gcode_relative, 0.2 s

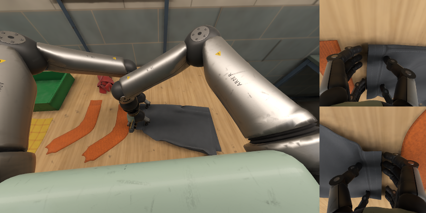R 397 89 20, 0 -6 -100, 11 99 -6, 51, tips 0 -35 145, 23 33 146, 0 33 147, -23 33 147. L 515 84 21, 0 -4 -100, -12 -99 4, 51, tips 0 35 145, 23 -34 147, 0 -34 146, -23 -33 146. Base. Head -5 57. Camera 125 -5 620, 54 -5 -84, -9 -100 0

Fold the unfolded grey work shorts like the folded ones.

T1 G91 G1 X-0.1 Y-0.2 Z-1.4 A0.0 B0.0 C0.0 S51.3
T1 M100 (thumb) 0.0 -0.5 1.1
T2 G91 G1 X0.3 Y-0.2 Z-1.2 A0.0 B0.0 C0.0 S50.5
